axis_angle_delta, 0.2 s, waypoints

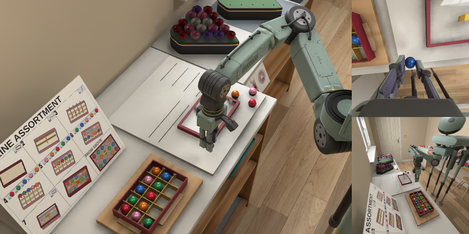R 566 110 106, -1 0 -100, -14 -99 0, 26. Base. Camera 221 900 1183, 34 -57 -75, -86 -51 0

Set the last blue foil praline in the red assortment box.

position: 0.7 5.4 0.0; rotation: 0.12 -0.21 -0.97 2.1; gripper: 2.3
base: 0.0 0.0 0.0
